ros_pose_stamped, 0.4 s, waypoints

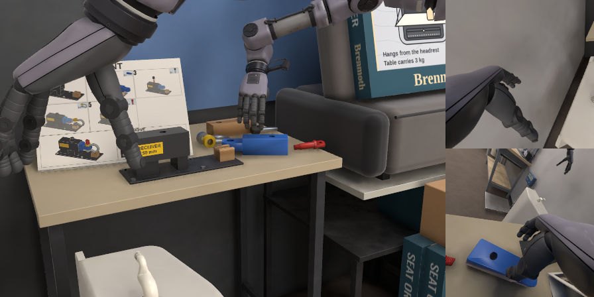R 276 -439 97, 0 1 -100, 10 99 1, 69, tips 15 5 124, 24 88 125, 5 89 125, -15 90 122, -36 87 110. L 443 450 278, 0 0 -100, -100 0 0, 96, tips 15 12 123, 26 -105 124, 5 -106 125, -16 -106 122, -40 -102 103. Base. Camera 256 891 421, 9 -95 -29, -100 -9 -2
right_pose: {position: {x: 0.2759, y: -0.4386, z: 0.0969}, orientation: {x: 0.050, y: 0.999, z: 0.003, w: 0.002}}
right_gripper: {position: 0.0692}
right_thumb: {thumb_x: 0.0149, thumb_y: 0.0048, thumb_z: 0.1241}
right_index: {index_x: 0.0243, index_y: 0.0885, index_z: 0.1250}
right_middle: {middle_x: 0.0050, middle_y: 0.0895, middle_z: 0.1253}
right_ring: {ring_x: -0.0146, ring_y: 0.0898, ring_z: 0.1217}
right_little: {little_x: -0.0365, little_y: 0.0871, little_z: 0.1097}
left_pose: {position: {x: 0.4434, y: 0.4498, z: 0.2778}, orientation: {x: -0.707, y: 0.707, z: 0.000, w: 0.001}}
left_gripper: {position: 0.0960}
left_thumb: {thumb_x: 0.0150, thumb_y: 0.0120, thumb_z: 0.1231}
left_index: {index_x: 0.0259, index_y: -0.1054, index_z: 0.1244}
left_middle: {middle_x: 0.0050, middle_y: -0.1062, middle_z: 0.1253}
left_ring: {ring_x: -0.0161, ring_y: -0.1063, ring_z: 0.1217}
left_little: {little_x: -0.0397, little_y: -0.1020, little_z: 0.1032}
base: {forward: 0.0000, left: 0.0000, turn_left: 0.000}

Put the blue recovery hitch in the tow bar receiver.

right_pose: {position: {x: 0.2753, y: -0.4574, z: 0.0866}, orientation: {x: 0.001, y: 1.000, z: -0.001, w: -0.001}}
right_gripper: {position: 0.0694}
right_thumb: {thumb_x: 0.0142, thumb_y: 0.0045, thumb_z: 0.1246}
right_index: {index_x: 0.0245, index_y: 0.0891, index_z: 0.1250}
right_middle: {middle_x: 0.0050, middle_y: 0.0893, middle_z: 0.1253}
right_ring: {ring_x: -0.0147, ring_y: 0.0896, ring_z: 0.1217}
right_little: {little_x: -0.0365, little_y: 0.0890, little_z: 0.1090}
left_pose: {position: {x: 0.4435, y: 0.4500, z: 0.2779}, orientation: {x: -0.707, y: 0.707, z: 0.000, w: 0.000}}
base: {forward: -0.0003, left: -0.0001, turn_left: -0.001}
